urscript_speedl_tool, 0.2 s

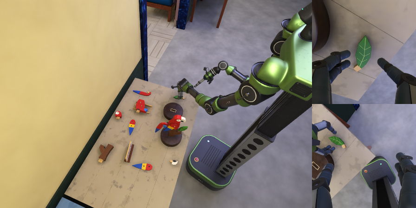R 426 1178 1050, -22 97 11, 88 15 46, 126, tips 0 -75 146, 12 74 147, -12 74 147. L 242 1320 1042, 0 100 1, -3 -1 100, 56, tips 0 37 145, 12 -36 147, -12 -36 147. Base. Camera 1366, 2 82 58, 100 -2 0

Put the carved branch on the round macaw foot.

speedl(in_tool([0.000, 0.000, 0.000, 0.00, 0.00, 0.00]), a=5) # right
rq_move(0) # right
set_thumb([0.000, 0.000, 0.000]) # right
set_index([0.000, 0.000, 0.000]) # right
set_middle([0.000, 0.000, 0.000]) # right
speedl(in_tool([-0.001, -0.002, -0.074, 0.00, 0.00, 0.00]), a=5) # left
rq_move(141) # left
set_thumb([0.000, 0.000, 0.000]) # left
set_index([0.000, 0.000, 0.000]) # left
set_middle([0.000, 0.000, 0.000]) # left
set_base([0.000, 0.000, 0.00])
